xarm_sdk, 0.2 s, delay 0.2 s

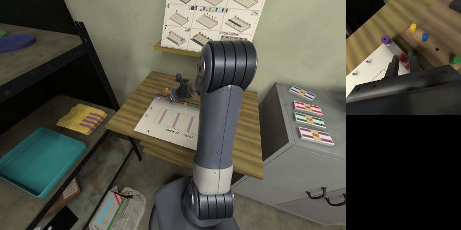R 602 -24 60, 64 31 -70, 42 -91 -1, 26. Base. Camera 16 131 601, 63 -18 -76, -28 -96 0
arm.set_servo_cartesian([601.8, -24.5, 59.9, -179.5, -45.3, 24.7])
arm.set_gripper_position(198)
base.move(0.0, 0.0, 0.0)

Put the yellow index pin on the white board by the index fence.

arm.set_servo_cartesian([641.3, -17.4, 90.5, -179.4, -46.0, 25.6])
arm.set_gripper_position(221)
